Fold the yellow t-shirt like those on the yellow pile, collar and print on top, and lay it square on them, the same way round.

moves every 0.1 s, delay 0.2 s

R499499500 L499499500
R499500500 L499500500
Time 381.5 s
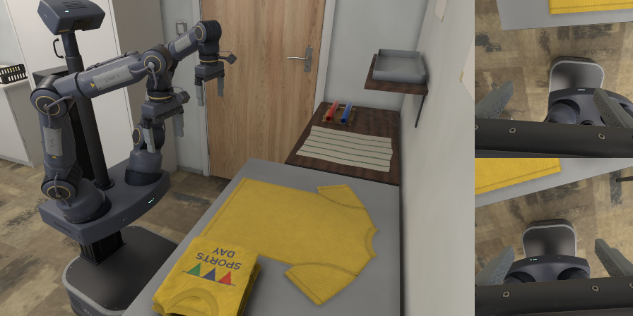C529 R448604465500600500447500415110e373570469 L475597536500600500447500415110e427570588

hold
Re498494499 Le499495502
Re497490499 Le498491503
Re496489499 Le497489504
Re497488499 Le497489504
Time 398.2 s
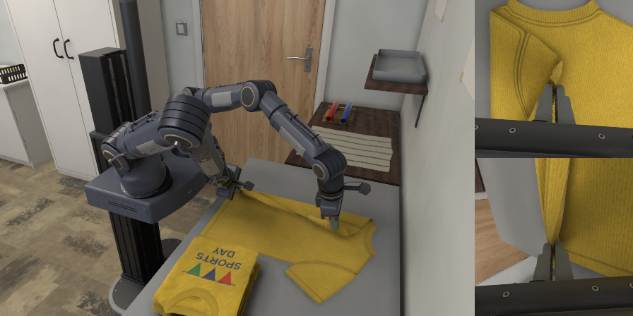C529 R499666495528571565472570435004e471565408 L571665442522597509463517409004e514581495

R500500501
L499499501
hold
hold
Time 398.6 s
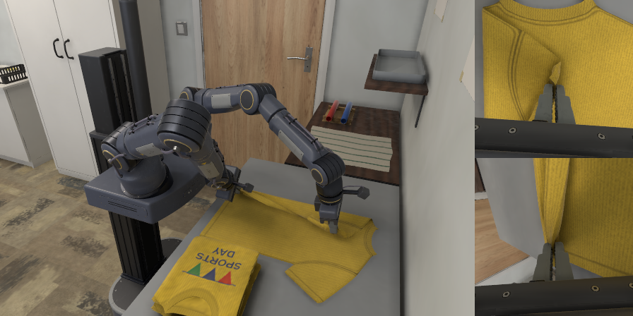C529 R499667495528571565472571435004e471566408 L571666441523597509463517409004e514581495

hold
R500500502 L500499502
hold
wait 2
R499499501501500499510 L499499500500500500512
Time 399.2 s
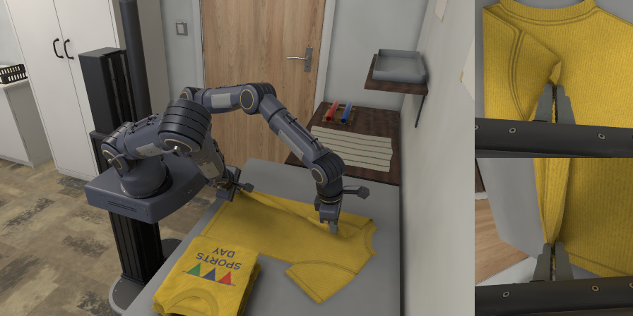C529 R499667496528571565472571435004e471566408 L571666442523597509463517409004e514581495

R499498501502500499520 L498499499500500499526
R499497502503500499500 L498500498
R500496503504500498500 L498499497499500498531
R500497502 L497499496498501498500
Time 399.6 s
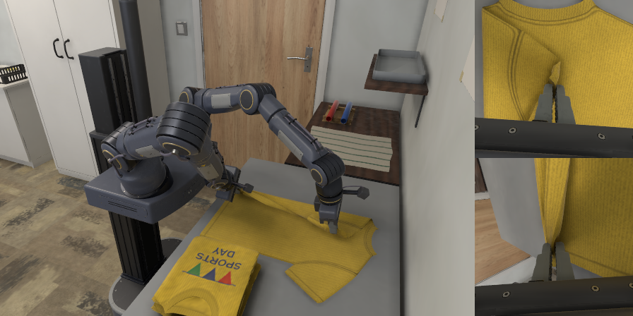C529 R499666496529569567473573437020e470568406 L571666441523597509463518409015e513581495

R499498500 L496499495497501499500
R497499496 L495500491496500499500
R495500491 L493500488494500498500
R493500486499500501500 L491500484493501498500
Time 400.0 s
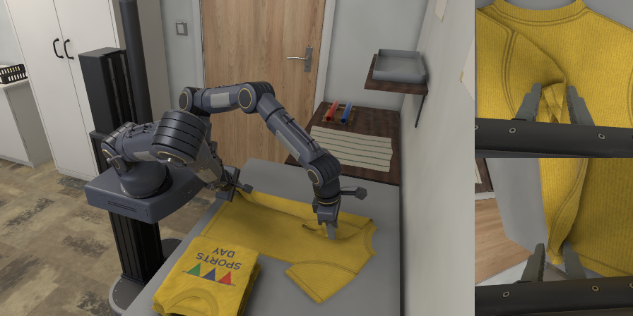C529 R499665495529567568474574438024e468570402 L569667438526597505463515408035e512580494

R491499483498500501500 L491500482492501498500
R491498481497500501500 L491499480492501498500
R490496480496500502504 L490497479492501499500
R491491477494500503500 L490492481492502500500
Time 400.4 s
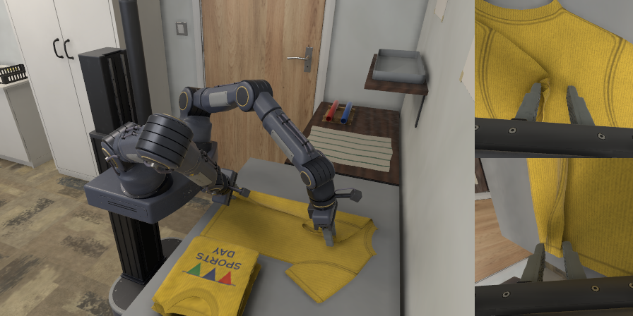C529 R495665488529569567473573437024e460569397 L566667430529596494462506408035e510578493

R492485475492500503510 L490486485493502502505
R493478473489500504500 L489475492496501504500
R495472471488500506506 L487468501498500505500
R497469469486500506500 L485462513500500505500e502472517
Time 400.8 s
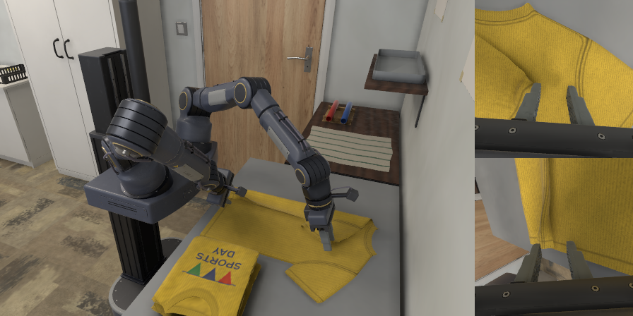C529 R492658475524579556469561427039e447557398 L561659423525596485460496408035e509574494

R499470469486500506505e467468521 L483464524502500506500
R502475471487500506500e477477518 L483470530503500507500
R503481474489500505500 L483479530503501506500
R502489485494500503500 L490489520502500504500
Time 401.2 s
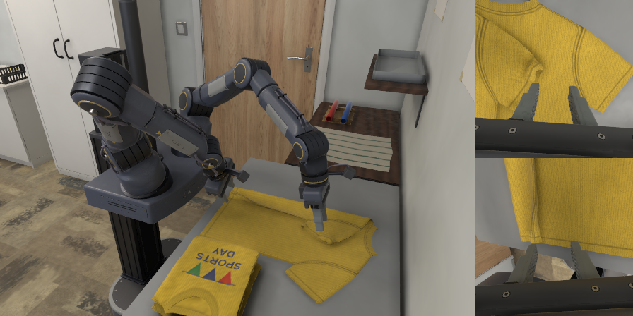C529 R492647463518589541465545418045e432543407 L555647431518598487461495408040e509561503

L496496509
hold
hold
hold
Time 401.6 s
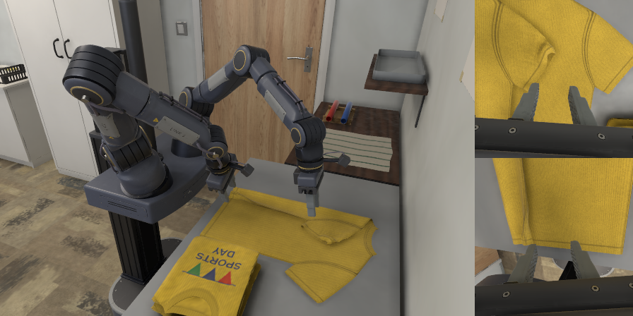C529 R492644459516592536463540416045e430540409 L552644436514598488461495408040e509556507

hold
R501497494499499500500 L494499508
R503494487498499501500 L487498516
R505491483498500501500 L481497524501500501500
R505491481498500501500 L476498529
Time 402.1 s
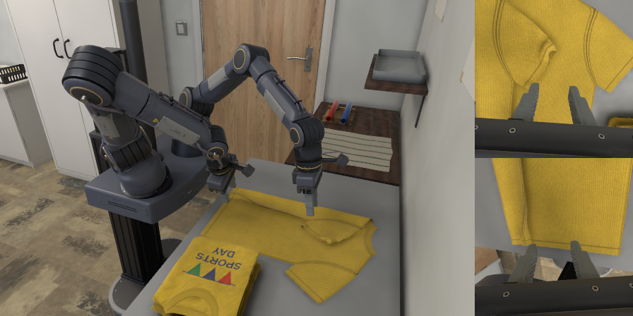C529 R493643456515592535464538415045e429540409 L550644439514598489461495408040e508553509

R506491478497500501500 L471498535501500501500
R507491477497500501500 L468498539501501502500
R509491475497501501500 L466500542502500502500
R510492473497501501500 L464502543502500502500
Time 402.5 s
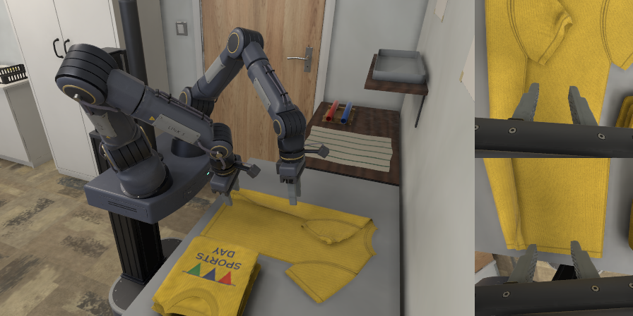C529 R496639446513594532463535414045e427540409 L538643453512599490460495408040e503542519

R511492471497500501500 L462504543502500502500
R512493471496500501500 L463505543502500502500
R513495471496500501500 L465508540502500503500
R515496471496500502500 L467511537502500503500
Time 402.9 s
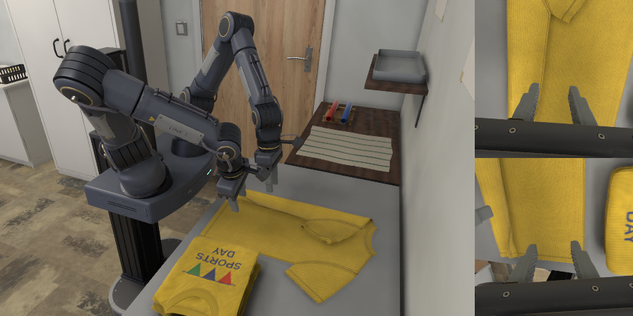C529 R502636432512596527462530412045e427541408 L520645473509599493461497408040e496533529

R517498470496500502500e513512489 L468514534503500503500
R518500471495500502500e514513489 L471515529
R519503472495500502500 L475517524502500502500
R519504474495500501500 L480518519502500503500
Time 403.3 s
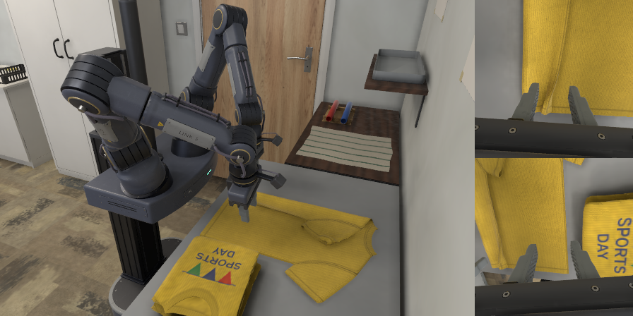C529 R509636419509597521461523411045e432545404 L507652486506600495461498408040e492530533

R521507474496500501500 L483520515502500503500
R522509475496500501500 L486520511502500502500
R523511477495500502500 L489520507
R523512479495500502500 L491519504501500501500
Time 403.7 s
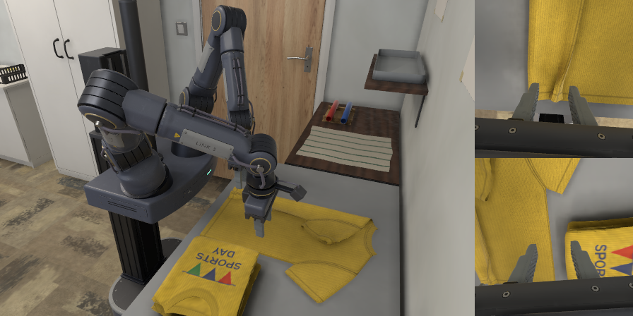C529 R519639408507599516461517409045e441551400 L500660491503600498461499408040e492532529

R523514482496500501500 L494516502501500502500
R523516483496500501500 L496515501501500502500
R523517485496500501500 L497512500
R524518486496500501500 L497509500
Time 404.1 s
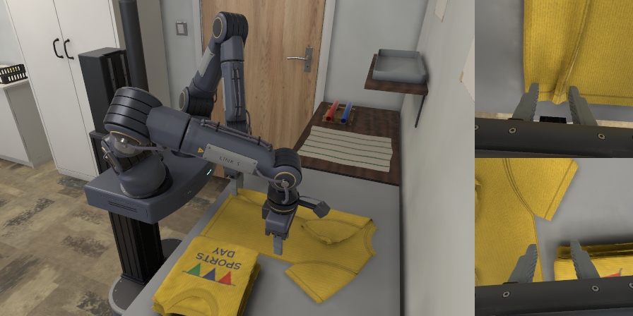C529 R529646400504599510461511409045e452559399 L498668492500600500461500408040e494536521

R522518488496500501500e525523500 L497504496500500500500
R521518490496500501500e524524501 L496501492
R521518491496500501500 L494500488
R519518493497500501500 L493499485
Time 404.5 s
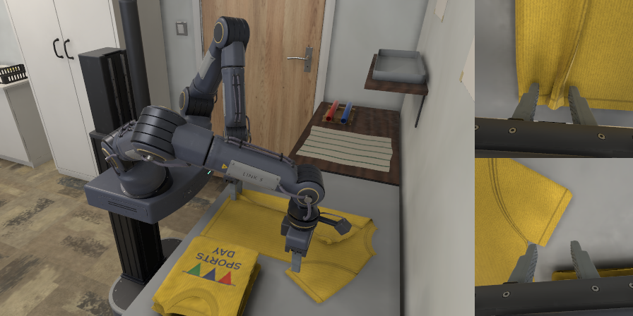C529 R539654394502600505461505408045e463569399 L497670489500600500461500408040e494538517

R517517494497500501500 L492499484
R516515495 L492500484
R514513496498500500500 L491500483
R511511498498500500500 L491499481500500500500
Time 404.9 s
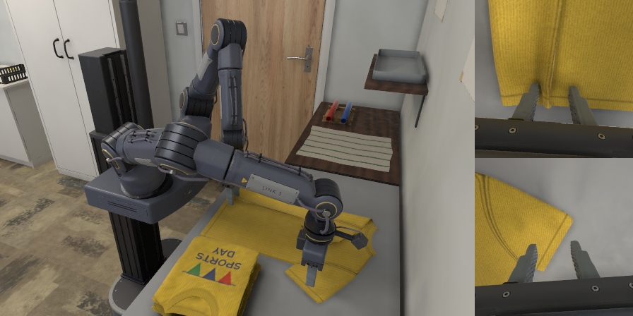C529 R547662392500600502461502408045e472578402 L494670482500600500461500408040e491539513

R506506499 L490499481
L490499480
L489498478
L488496475
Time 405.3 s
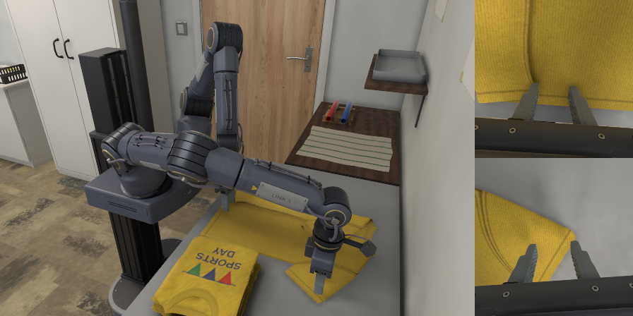C529 R549664391500600500461500408045e475581403 L490669473500600500461500408040e488541509

L488492473e497504491
L487489470
L486489469
L485491470
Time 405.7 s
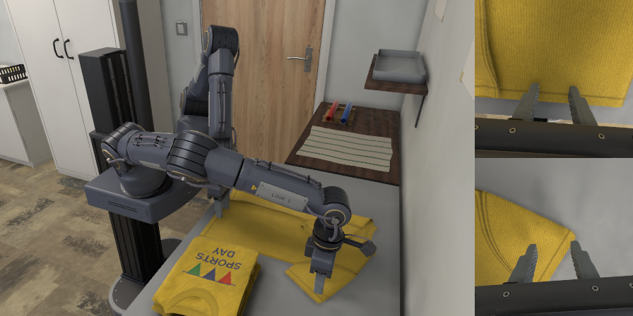C529 R549664391500600500461500408045e475581403 L485666460500600500461500408040e486542504

L486494471
L488498474
L490502481
L491504489
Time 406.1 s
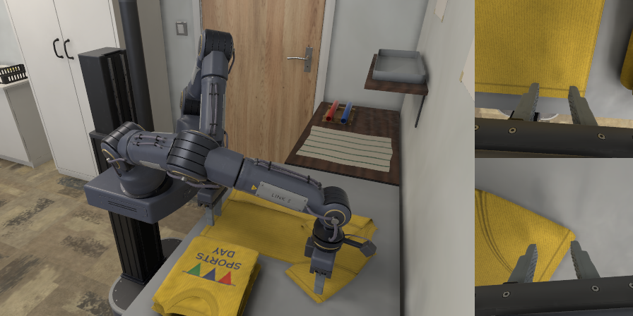C529 R549664391500600500461500408045e475581403 L479664448500600501461501408040e482545499

L494502495
hold
hold
hold
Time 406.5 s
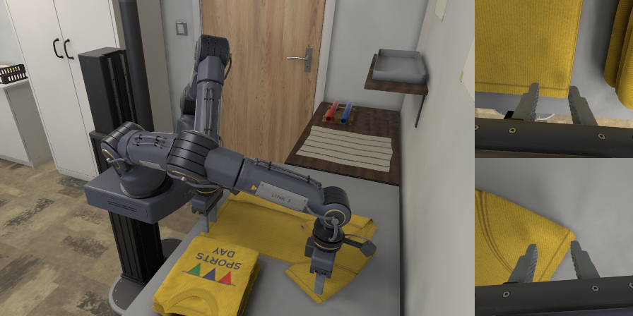C529 R549664391500600500461500408045e475581403 L477665445500600500461500408040e480547496

hold
hold
R500498501 L501500501
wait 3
R499501501 L499500501
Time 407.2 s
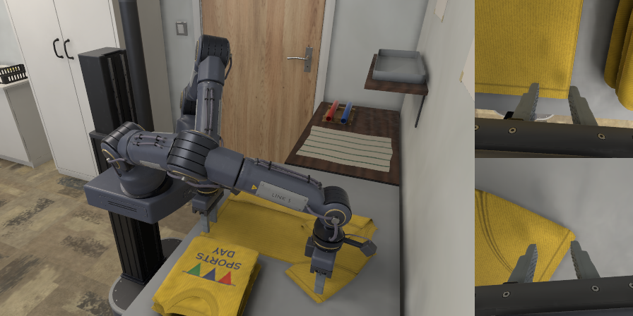C529 R549664391500600500461500408045e475581403 L478666445500600500461500408040e481547497

R500502501 L499502502
R500505501 L500504502
R500507501 L500506501
R499509501 L500508501
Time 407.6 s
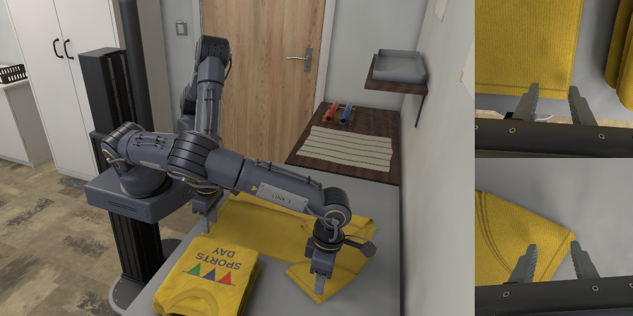C529 R549666391500600500461500408045e476582403 L478667446500600500461500408040e481548496

R499510501 L500508501
R500509501 L500508502
R500507501 L500507501
R500505501 L499505501
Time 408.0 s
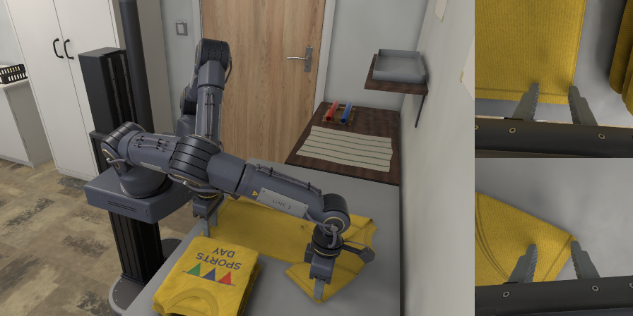C529 R549670391500600500461500408045e477584403 L478670446500600500461500408040e481550494

R499504501 L499503501
hold
R500501501500500500493 L499501501500500500494
R500501503 L500501502
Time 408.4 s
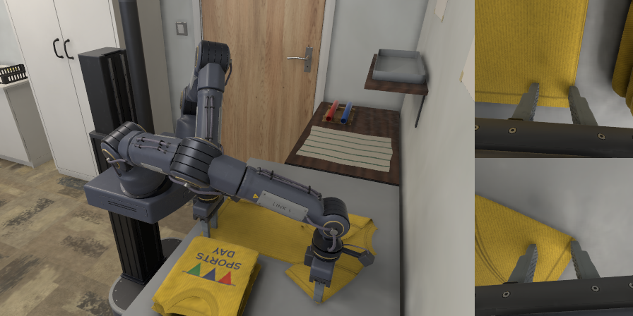C529 R549671391500600500461500408045e477585403 L478672446500600500461500408040e481551493

R500501504500500500490 L500501504
R501501505 L501501505500500500490
R501501504500500500494
R501501505 L501501503500500500497
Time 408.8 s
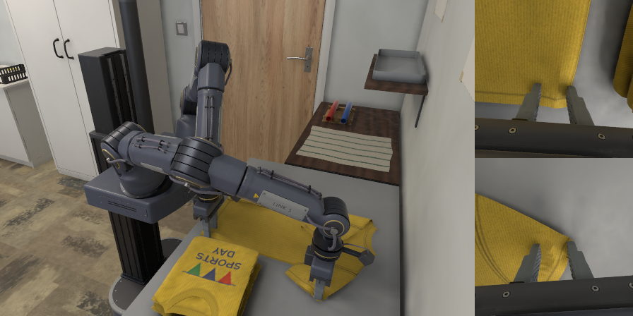C529 R550671391500600500461500408035e477585404 L478672446500600500461500408030e481550494

R500501504500500500496 L501501504500500500492
R500501504 L501501504
R500501504500500500495 L500501504500500500497
R501501505 L500501504
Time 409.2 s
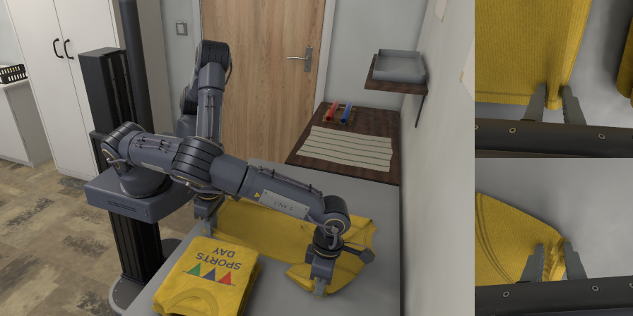C529 R550671392500600500461500408025e478585404 L478672447501600500461501408022e481550494

R501501504500500500496 L500501504500500500497
R500501504 L501501504
R500501504500500500495 L501501504500500500496
R501501505 L501501504
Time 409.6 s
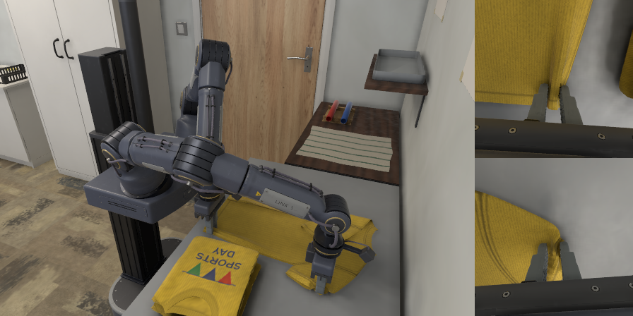C529 R551671394500600500460500408016e478585405 L479672448501600500461501408016e481550494

R501501505500500500494 L501501505500500500494
R501501505500500500494 L501501505500500500494
L501501504
R500501503
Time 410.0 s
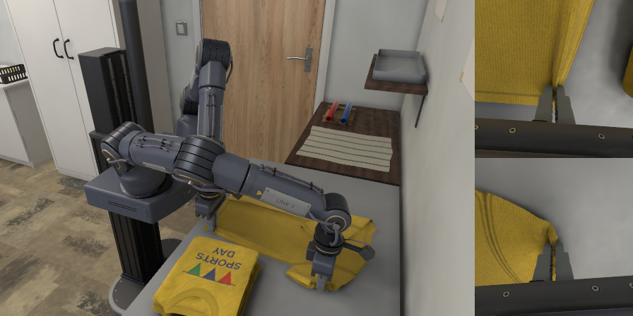C529 R551671395500600500461500408004e479585405 L479672449500600500461500408004e481549495

hold
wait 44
R500495504 L500498503499500501500
R502488507499500500500 L500495504498500501500
R503482510e499492503 L500493504497500501500
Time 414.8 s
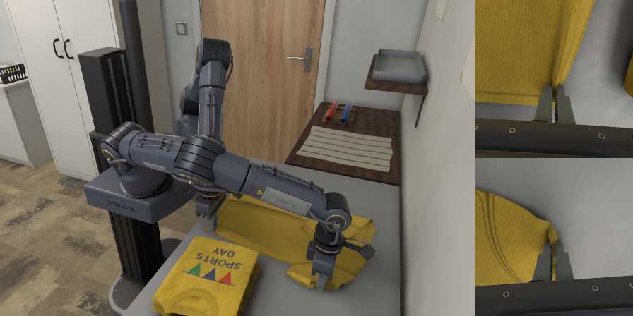C529 R551671395500600500460500408004e479584405 L479671449500600500461500408004e482549496

R503479512499500499500e499490503 L500492503497501501500
R504477513498500499500e500487506 L501491504496500502500
R507474516e502487509 L502491505495500502500
R507473518498500499500 L502491506495500502500
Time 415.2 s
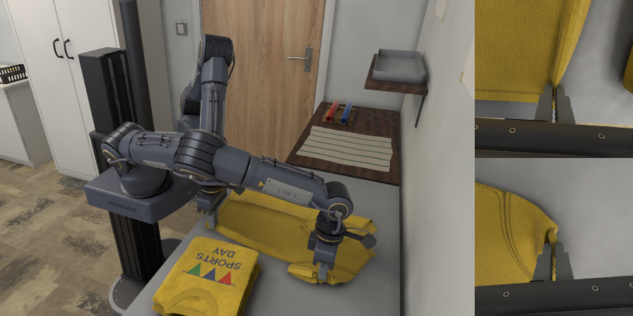C529 R553664399501600499460499408004e478579407 L480669451498600496461496408004e484546500

R507473519497500499500 L501490505495500502500
R508474521497500499500 L501490506494500503500
R509476523497500499500 L502491507493500503500
R510479524 L502492507493500503500
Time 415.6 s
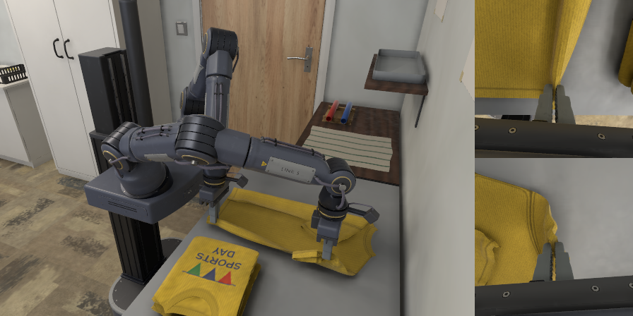C529 R556653407502600495460496408004e479572412 L480665453495599488461487409004e487542506

R510482525497500499500 L502493506493500503500
R510486525497500499500 L503494507492500503500
R510490526497500499500 L503496507492500504500
R511496526497500499500 L502498507492500504500
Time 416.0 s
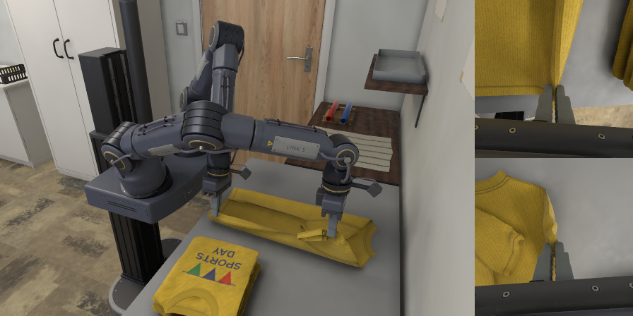C529 R561645417504600491460493408004e482568419 L482662455491597478462476411004e493540513

R511501526496500498500 L502499507492500503500
R510505526496500498500e511506514 L502500507493500503500
R509509526497499499500e512509514 L502501507493500503500
R510514524497499499500e514511515 L502503507493500503500
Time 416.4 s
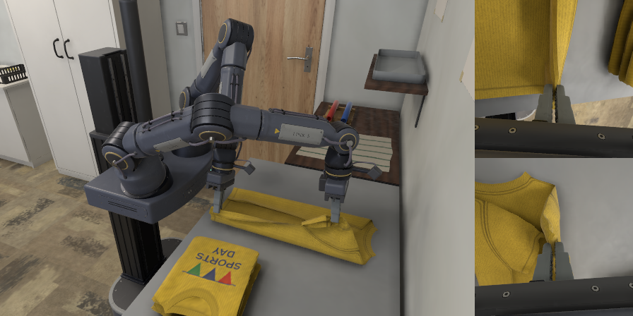C529 R565643428506599486460489409004e487569426 L483661458486593467463464414004e500540519

R510517523497500499500 L502504507493500503500
R508520521498500499500 L501505506493500503500
R507521520498500498500 L501506505494500503500
R507521518498500498500 L501506505495500503500
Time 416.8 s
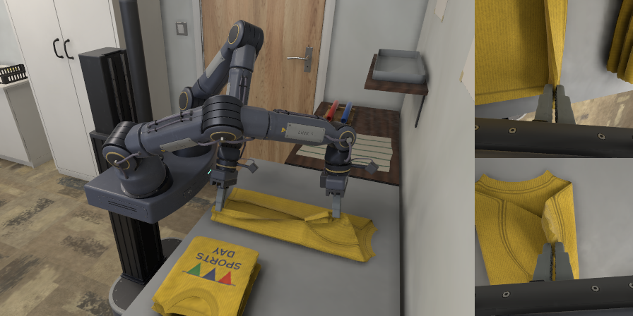C529 R570651439507598482460486409004e492573432 L484663461482588456465452419004e508543523

R506520516498500499500 L501506505495500502500
R505519513498500500500 L501505503495500502500
R504518512498500499500 L500504503496500501500
R503514509 L500504503498500501500
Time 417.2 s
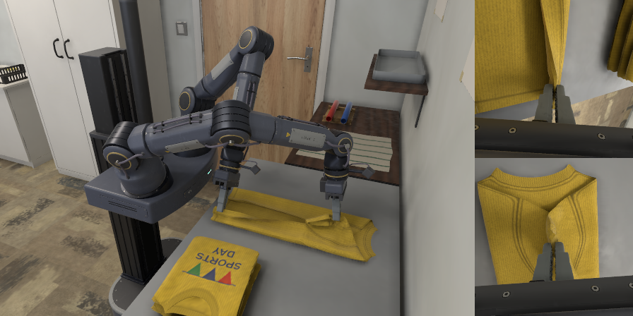C529 R573659445508597479460484410004e496578438 L485665463479584450467446422004e515548527

R501509507 L499503502499500501500
R500505503
R500501501 L499500500499500500500
hold
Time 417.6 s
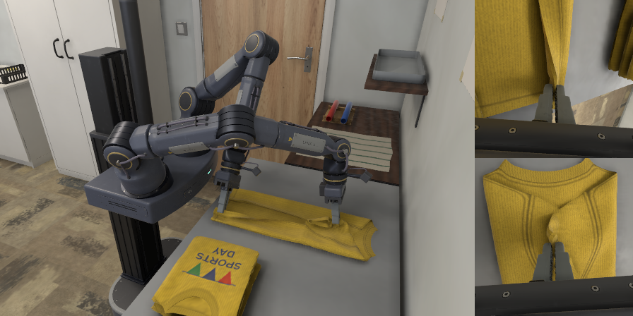C529 R574665449509597478460483410004e498581441 L485667463478582448468443424004e518551528

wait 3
L499500500
R499500499
hold
hold
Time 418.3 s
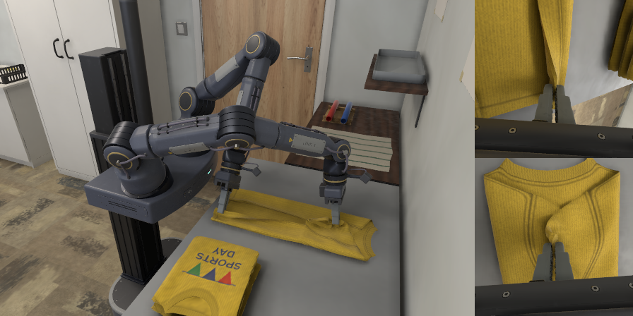C529 R574665449509597478460483410004e498581441 L485667463478582447468443425004e518551527

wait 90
R500499502 L500500502501500499500
R500499504499500500512 L501500503502500499512
R501499505 L501499504503500499500
R501499505500500500526 L501499503504500498526
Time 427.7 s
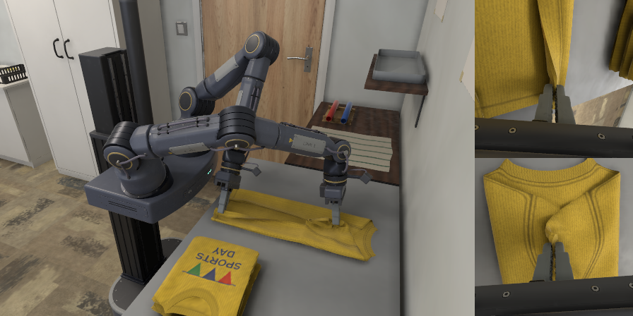C529 R575665450509597477460483410004e498582442 L486667464478583449468444423004e517550527

R501499505500500499500 L501499503507500497500
R501499505499500498534 L500499503510500496536
R501499504500500497500 L500499503512500495500
R500499504501500497500 L500500502512500494500
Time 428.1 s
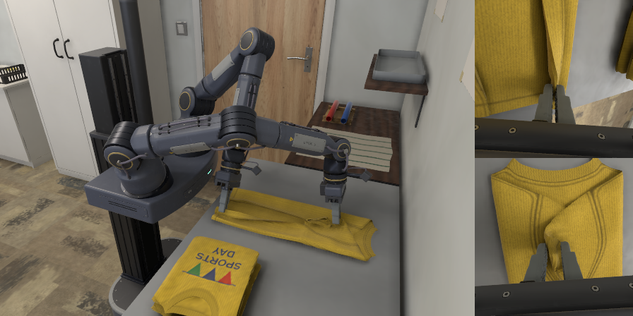C529 R575665451510597477460483410033e499582443 L486667465481588457466453419004e511546524

R500500504501499497500 L500501502514500493500
R502500506501499497500 L501502503515500493500
R503500508501500497500 L502503504515500493500
R505501512502500496500 L504504506515500493500
